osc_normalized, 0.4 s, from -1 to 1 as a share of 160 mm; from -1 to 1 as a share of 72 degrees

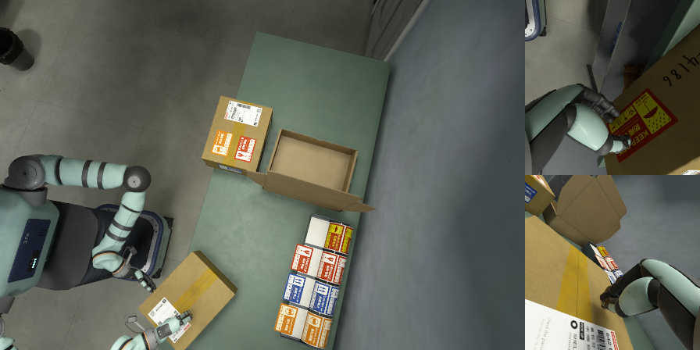R 613 -126 153, 38 25 -89, 74 50 45, 0, tips 11 37 103, 18 42 105, 4 42 106. L 449 -85 65, 84 -54 1, 5 9 100, 30, tips 12 -18 104, 17 -61 105, 4 -61 105. Base. Camera 821 155 1270, -4 20 -98, 98 18 -1

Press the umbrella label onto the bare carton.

[0.000, -0.003, 0.000, 0.000, 0.000, 0.000, 1.00, -0.004, 0.000, -0.008, 0.000, 0.000, 0.000, 0.000, 0.000, 0.000, 0.073, -0.199, 0.007, 0.059, -0.033, 0.052, 0.25, 0.000, 0.000, 0.000, 0.000, 0.000, 0.000, 0.000, 0.000, 0.000, 0.000, 0.000, 0.000]
